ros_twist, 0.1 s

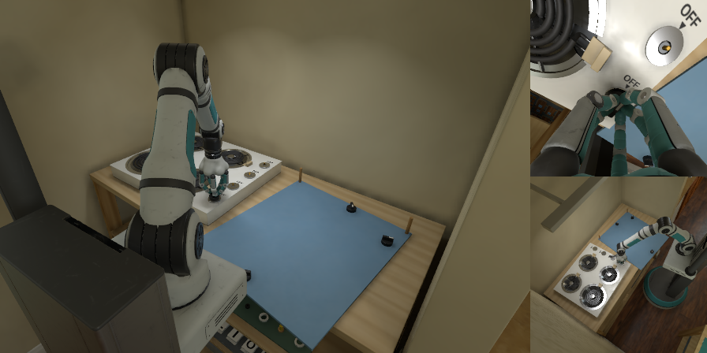R 540 298 96, -1 1 -100, -35 -94 -1, 8, tips 0 -9 146, 14 -3 144, 5 10 145, -7 14 144, -12 -6 144. Base. Camera -223 -376 761, 74 44 -51, 52 -85 2

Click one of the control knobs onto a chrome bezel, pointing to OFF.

twist: {linear: {x: -0.003, y: -0.003, z: 0.004}, angular: {x: 0.00, y: 0.00, z: 0.00}}
gripper: {position: 0.000}
thumb: {thumb_x: 0.000, thumb_y: -0.063, thumb_z: 0.040}
index: {index_x: 0.079, index_y: -0.019, index_z: 0.053}
middle: {middle_x: 0.053, middle_y: 0.083, middle_z: 0.065}
ring: {ring_x: -0.036, ring_y: 0.071, ring_z: 0.051}
little: {little_x: -0.065, little_y: -0.031, little_z: 0.046}
cmd_vel: {linear: {x: 0.000, y: 0.000}, angular: {z: 0.00}}
